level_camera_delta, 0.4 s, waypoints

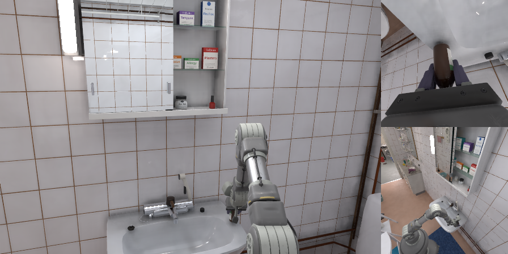R 227 729 1205, 0 77 64, -100 -1 1, 41. Camera 784, 0 24 97, 100 -2 0

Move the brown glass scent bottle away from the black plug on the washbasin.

R500502499500500500461
